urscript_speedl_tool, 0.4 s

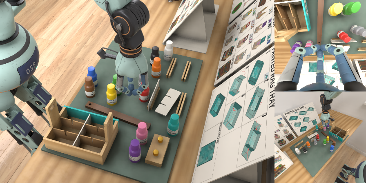R -4 665 652, 2 100 0, 78 -2 62, 2, tips 0 -10 146, 7 4 146, -8 4 145. Base. Camera 821, 1 72 70, 100 -2 0

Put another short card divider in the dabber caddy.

speedl(in_tool([-0.028, 0.099, 0.065, 0.02, 0.01, -1.38]), a=5)
rq_move(246)
set_thumb([0.000, 0.000, 0.000])
set_index([0.000, 0.000, 0.000])
set_middle([0.000, -0.002, 0.003])
set_base([0.000, 0.000, 0.000])
